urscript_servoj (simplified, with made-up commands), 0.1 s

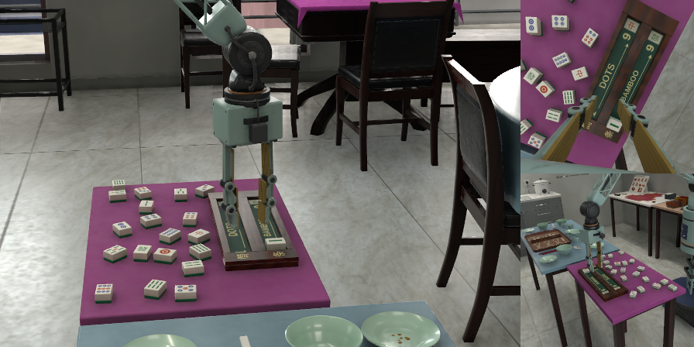R joints -30 58 79 0 42 -102, 832 467 74, 1 0 -100, 73 68 1, 55. Torso joints 161. Base. Camera 1344 -1052 736, -29 90 -34, 95 30 0
servoj([-0.5274, 1.0201, 1.3856, -0.0011, 0.7295, -1.7890])
rq_move(176)
set_torso([0.161])
set_base([0.000, 0.000, 0.0000])

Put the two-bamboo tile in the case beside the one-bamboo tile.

servoj([-0.5683, 0.9885, 1.4694, -0.0044, 0.6837, -1.9064])
set_base([0.000, 0.000, -0.0002])
